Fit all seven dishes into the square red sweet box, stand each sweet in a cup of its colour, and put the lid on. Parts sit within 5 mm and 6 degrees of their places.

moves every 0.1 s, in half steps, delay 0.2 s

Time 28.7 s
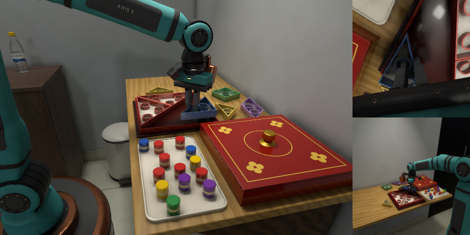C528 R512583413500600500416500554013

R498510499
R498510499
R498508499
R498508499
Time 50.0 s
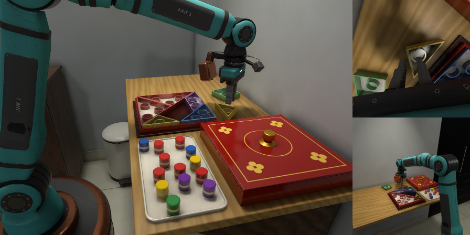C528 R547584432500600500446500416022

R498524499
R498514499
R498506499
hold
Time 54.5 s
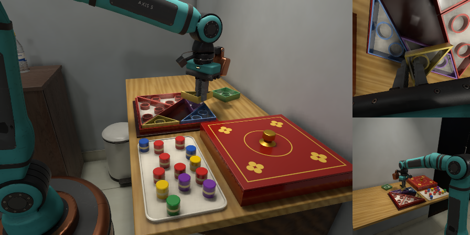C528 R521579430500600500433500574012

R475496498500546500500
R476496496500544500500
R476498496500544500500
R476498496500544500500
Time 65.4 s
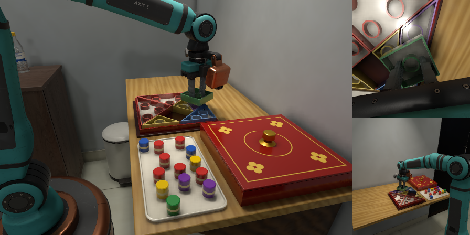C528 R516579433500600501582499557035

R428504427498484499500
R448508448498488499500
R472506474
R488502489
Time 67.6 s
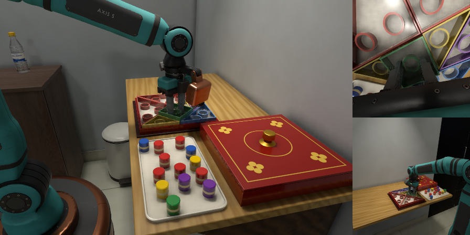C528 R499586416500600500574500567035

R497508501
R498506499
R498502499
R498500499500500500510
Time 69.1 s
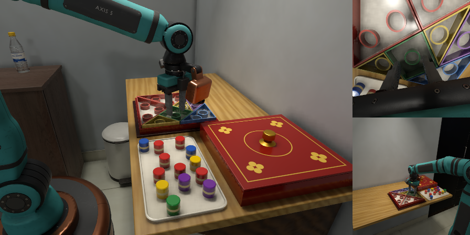C528 R499581412500600500574500567045

R508490389
R508496385
R508500389
R508502396
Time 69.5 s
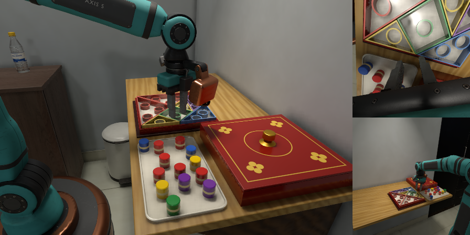C528 R501577394500600501574500567033

R505506418
R503508442
R501506470
hold
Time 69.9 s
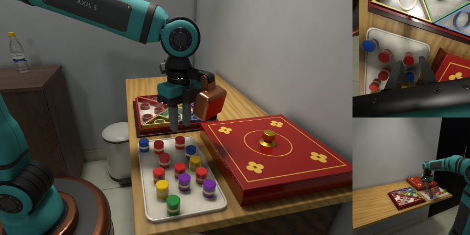C528 R502578379500600501574500567033

hold
R497498501
hold
hold
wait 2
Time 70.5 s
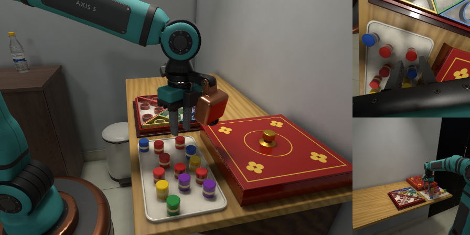C528 R502579377500600500574500567033

R499498502
hold
hold
R497498501
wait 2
R496514502
R497530505
R497538505
R498532503
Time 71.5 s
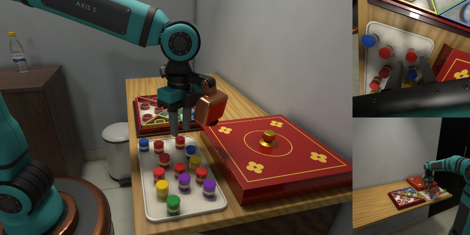C528 R502580377500600500574500567033

R497518501
hold
hold
hold
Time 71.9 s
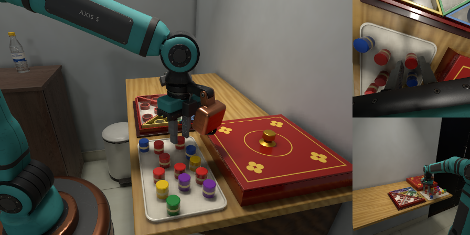C528 R502586377500600500574500567033

R500498500500500500491
hold
hold
R497498501
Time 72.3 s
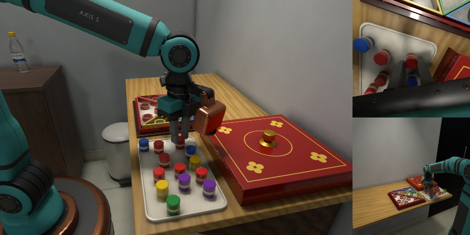C528 R502586377500600500574500567026

R497498501500500500497
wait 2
R498478503
R498458511
R499440538
R498436567
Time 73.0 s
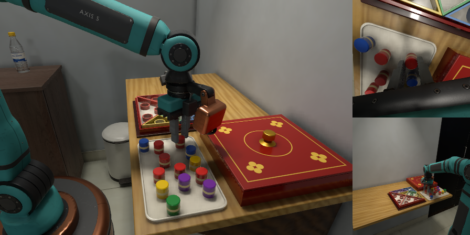C528 R502584378500600500574500567026

R498450595
R497470611
R498488620
R499498623
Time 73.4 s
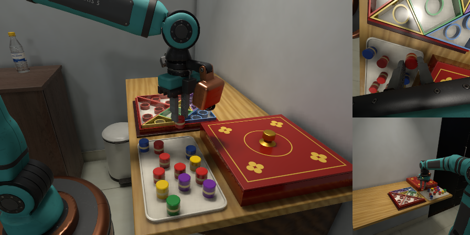C528 R502574390500600500574500567026

R498500624
R498498624
R498498624
R498500624
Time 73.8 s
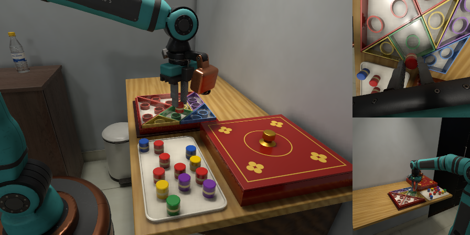C528 R502574412500600499574501567026

R498500624
R499498623
R498500620
R499502613
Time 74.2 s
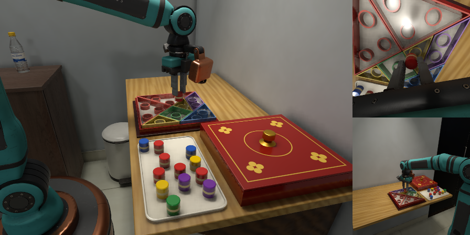C528 R502574437500600499574501567026

R499506591
R501508563
R499506533
hold
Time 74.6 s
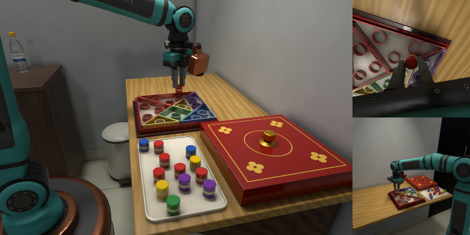C528 R502575454500600499574501567026

hold
hold
hold
hold
hold
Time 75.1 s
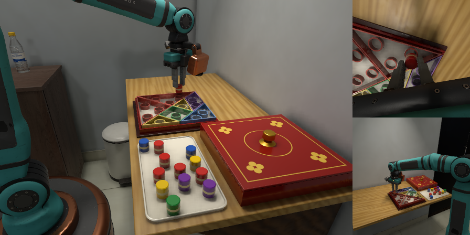C528 R502575456500600500574500567026

R499498497
hold
R498498496
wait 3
R500510500
R500524500
R500532500
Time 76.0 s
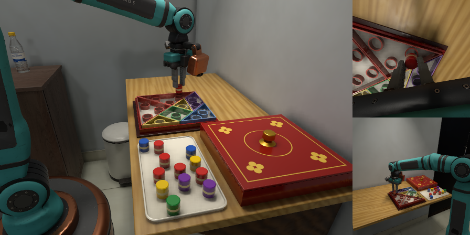C528 R502576456500600500574500567026

R498530499
R498524499
R497520498
R498512499
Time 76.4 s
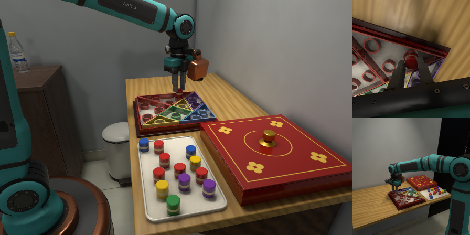C528 R502581456500600500574500567026

R498504499500500500507
hold
hold
R499498497
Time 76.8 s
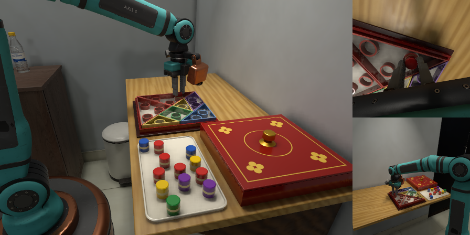C528 R502584456500600500574500567033

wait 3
R497478493
R495460482
R490456447
R483466411
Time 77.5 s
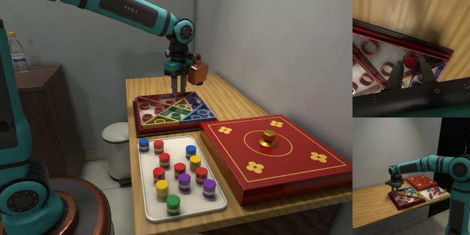C528 R502582455499600500574501567033

R480480383
R479490374
R477496373
R476498372
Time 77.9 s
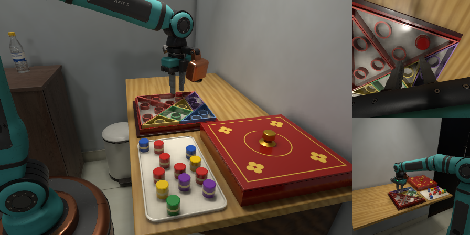C528 R499577440500600500574500567033

R477498371
R477498371
R478498372
R477498371
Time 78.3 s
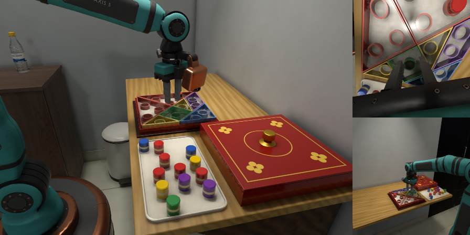C528 R495577417500600501574500567033

R477498371498500499500
R477498371
R476500375
R479502382
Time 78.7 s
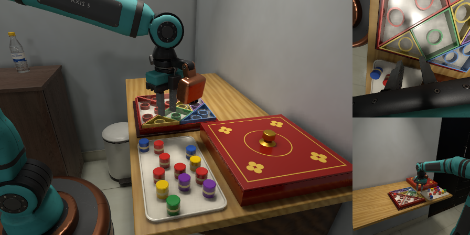C528 R491577394500600501574500567033

R484508407
R487512433
R493512464
hold
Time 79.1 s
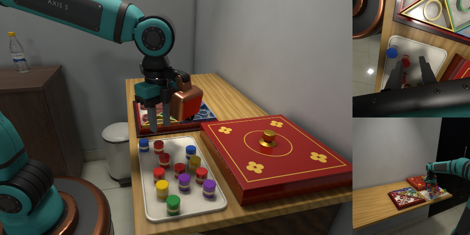C528 R488577376500600501574499567033

hold
hold
hold
hold
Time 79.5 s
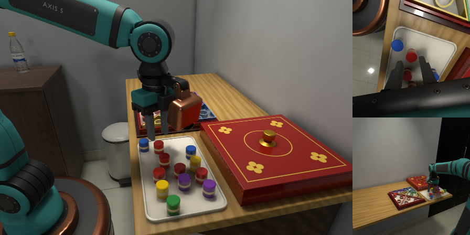C528 R488579372500600500574500567033

R499498502
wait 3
R499514502
R497528501
R497536501
R497532501
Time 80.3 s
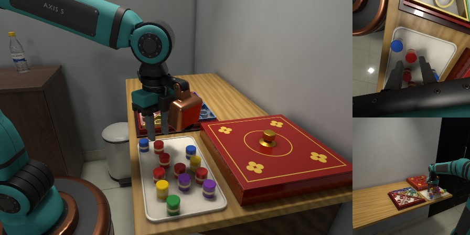C528 R488581372500600500574500567033

R499520502
hold
hold
hold
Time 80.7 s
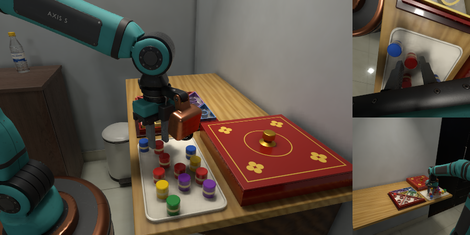C528 R488586372500600500574500567033

R498498499500500500490
hold
hold
R497498501
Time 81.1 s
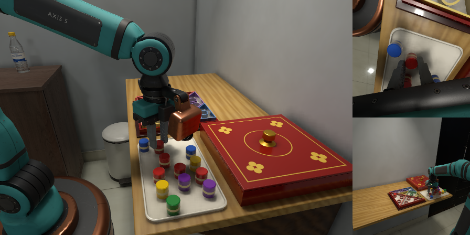C528 R488586372500600500574500567026

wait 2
R499476502
R499454504
R496432524
R493428549
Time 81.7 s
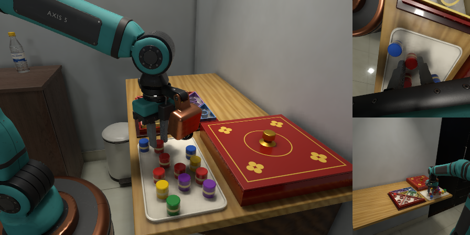C528 R488583372500600500574500567026

R489444584
R486468609
R485490625
R485496630
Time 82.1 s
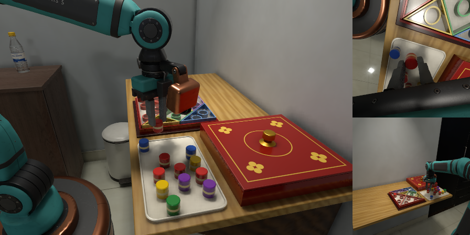C528 R486573385500600500574500567026

R485498630
R485498630
R485500630
R485500630
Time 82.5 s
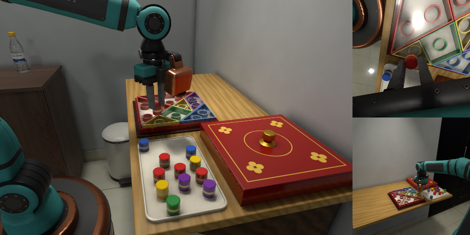C528 R484572405500600499574501567026

R485500630
R485500630
R484502627
R484504620
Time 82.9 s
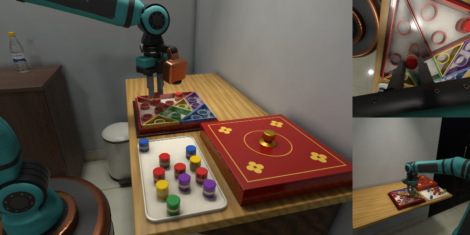C528 R482572431500600499574501567026

R488512593
R491516564
R496514534
hold
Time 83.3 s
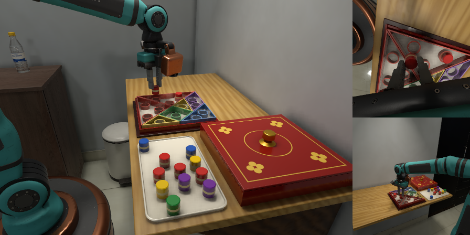C528 R480574448500600499574501567026

hold
hold
hold
hold
hold
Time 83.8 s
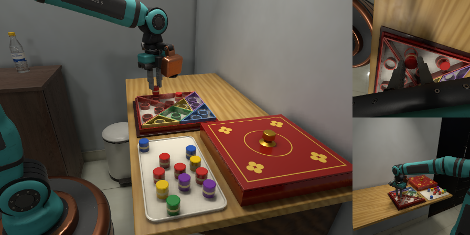C528 R480575451500600500574500567026

R498498496
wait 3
R498512499
R497526501
R497534501
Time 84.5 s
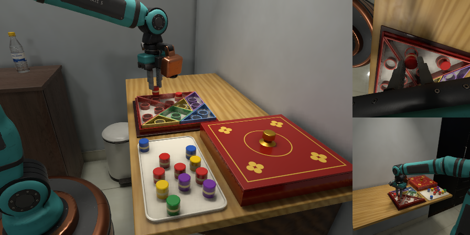C528 R480576451500600500574500567026

R498532499
R498526499
R498520499
R498512499
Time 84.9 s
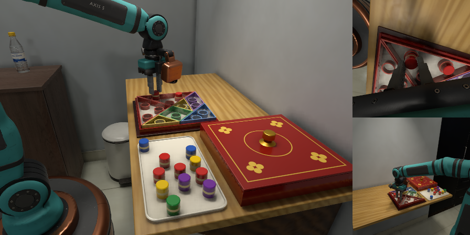C528 R479582451500600500574500567026

R498504499500500500507
hold
hold
hold
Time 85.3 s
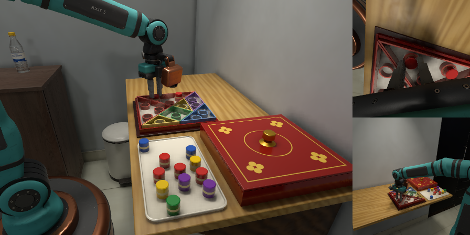C528 R479584451500600500574500567033

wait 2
R498478492
R499460480
R498456443
R496466406
R495482378
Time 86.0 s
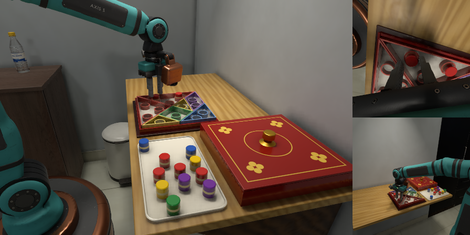C528 R479580449500600500574500567033

R495490368
R496496367
R496498364
R496500364
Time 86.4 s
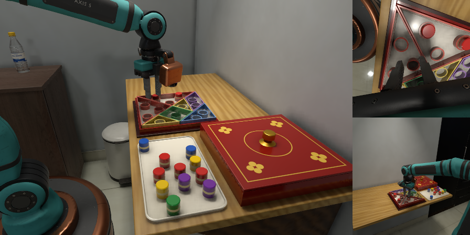C528 R479577428500600501574500567033

R496500364
R494498366
R494498366
R496500367
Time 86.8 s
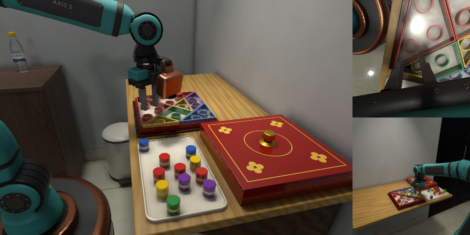C528 R478577407499600501574500567033

R496504374
R496508398
R498512428
R498510460
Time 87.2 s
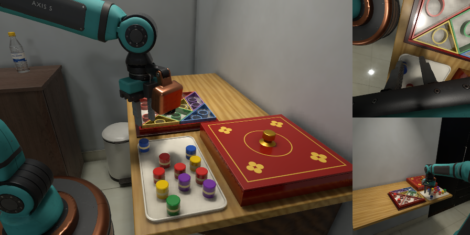C528 R478577381500600501574500567033

hold
hold
hold
hold
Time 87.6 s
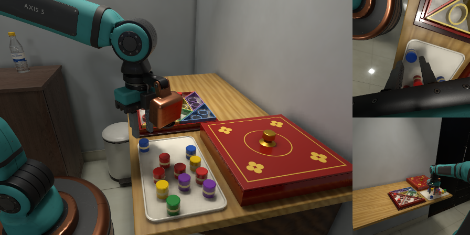C528 R477579374500600500574500567033

hold
R499498502
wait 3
R499514502
R499530502
R499538502
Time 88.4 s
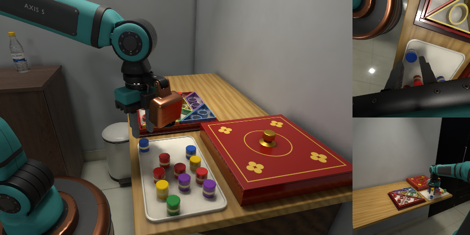C528 R478580374500600500574500567033

R497532501
R497518501
hold
R498500499
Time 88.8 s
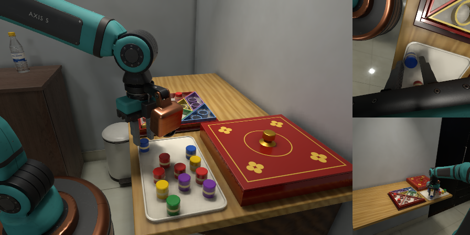C528 R477586374500600500574500567033

hold
R498498499500500500490
hold
hold
hold
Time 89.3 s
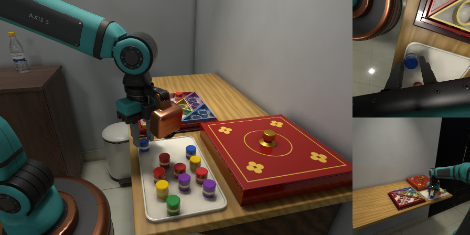C528 R478586374500600500574500567026

R497498501
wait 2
R501480503
R505460506
R522440525
R540436544
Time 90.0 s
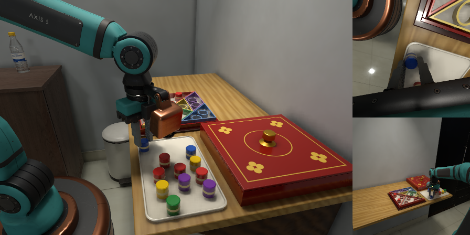C528 R478584375499600500574500567026

R560450565
R572470575
R579488583
R581496587
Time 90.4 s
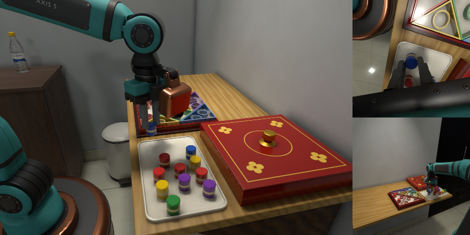C528 R486575383500600499574501567026

R580498588
R580498588
R580498586
R580500586
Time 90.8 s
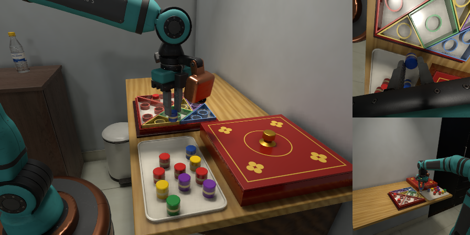C528 R501574398499600499574501567026

R576500583
R573502578
R558504561
R540508541
